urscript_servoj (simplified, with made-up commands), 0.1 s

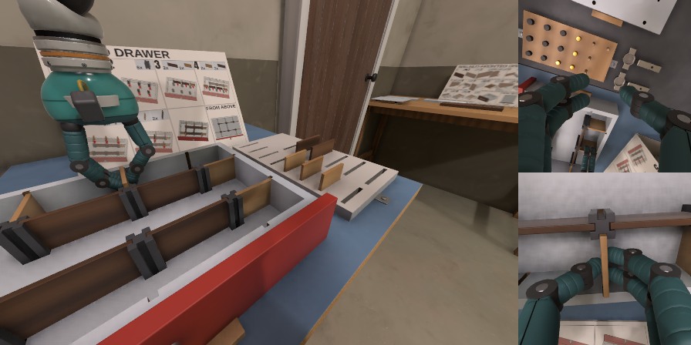R joints 103 28 -89 75 100 -74 -32, 500 22 44, -1 4 -100, -15 99 5, 0, tips 0 -9 145, 12 8 146, -12 8 146. L joints 107 97 -80 110 -69 95 61, 393 366 234, 0 -1 -100, 91 41 0, 31, tips 0 25 145, 12 -23 147, -12 -23 147. Torso joints 473. Base. Head -30 30. Camera 186 -46 189, 75 -44 -50, -50 -86 0
right: servoj([1.7947, 0.4876, -1.5594, 1.3143, 1.7447, -1.2890, -0.5571])
right: rq_move(255)
right: set_thumb([0.000, -0.009, 0.145])
right: set_index([0.012, 0.008, 0.146])
right: set_middle([-0.012, 0.008, 0.146])
left: servoj([1.8725, 1.6936, -1.4048, 1.9276, -1.2022, 1.6507, 1.0686])
left: rq_move(193)
left: set_thumb([0.000, 0.025, 0.145])
left: set_index([0.012, -0.023, 0.147])
left: set_middle([-0.012, -0.023, 0.147])
set_torso([0.473])
set_base([0.000, 0.000, 0.0000])
set_head([-0.5282, 0.5235])

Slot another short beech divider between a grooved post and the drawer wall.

right: servoj([1.7820, 0.4830, -1.5632, 1.3117, 1.7336, -1.2784, -0.5559])
right: set_thumb([0.000, 0.012, 0.133])
right: set_index([0.012, -0.010, 0.137])
right: set_middle([-0.012, -0.008, 0.138])
left: rq_move(192)
left: set_index([0.012, -0.024, 0.147])
left: set_middle([-0.012, -0.024, 0.147])
set_base([0.000, 0.000, -0.0001])
set_head([-0.5265, 0.5235])
